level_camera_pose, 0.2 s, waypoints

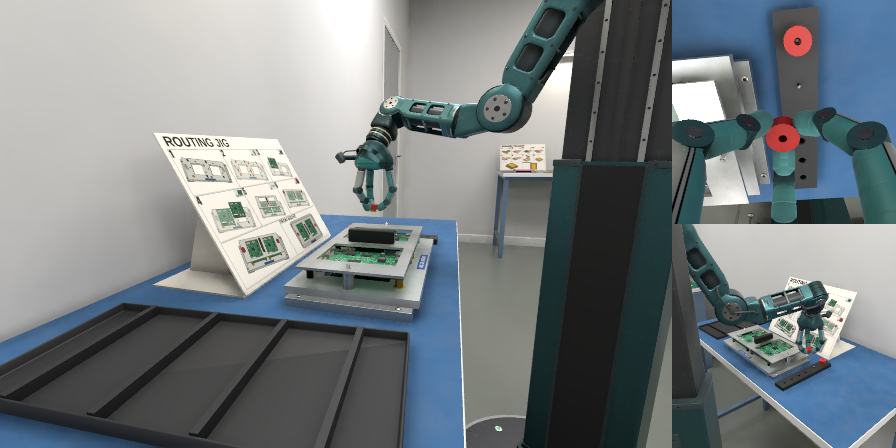R 94 138 889, -1 100 0, 80 0 60, 20, tips 0 -19 152, 15 9 152, -16 9 152. Base. Camera 232, 0 21 98, 100 2 0
R523534472499600500580500560020t500500500i500500500m500500500 B500500500

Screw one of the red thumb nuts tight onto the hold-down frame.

R525532464501600500559500581005t500518491i477487485m522487486
